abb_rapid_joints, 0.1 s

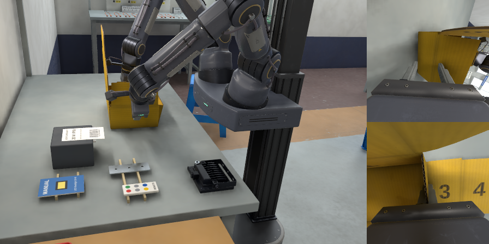R joints -21 47 -12 110 -36 22 46, 467 -115 17, 18 0 -98, -3 -100 -1, 2. L joints 32 41 21 98 17 53 -29, 461 164 95, -2 -75 -66, -2 -66 75, 53. Torso joints 510. Base. Camera 622 1189 523, -28 -87 -41, -96 28 6
T_ROB_R: MoveAbsJ [-20.9,47.1,-12.4,109.5,-35.6,21.6,45.8], vmax, fine, tool0;
T_ROB_R: g_MoveTo 2.4;
T_ROB_L: MoveAbsJ [32.5,41.4,20.8,98.4,17.1,52.7,-28.9], vmax, fine, tool0;
T_ROB_L: g_MoveTo 53.5;
Set_torso [509.6];
Set_base [0.0,0.0,0.0];

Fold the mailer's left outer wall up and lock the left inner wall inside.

T_ROB_R: MoveAbsJ [-20.9,47.9,-12.5,109.0,-35.5,22.4,45.8], vmax, fine, tool0;
T_ROB_R: g_MoveTo 0.0;
T_ROB_L: MoveAbsJ [30.3,42.5,21.9,100.2,18.5,49.3,-27.7], vmax, fine, tool0;
T_ROB_L: g_MoveTo 53.6;
Set_base [0.0,-0.1,0.0];
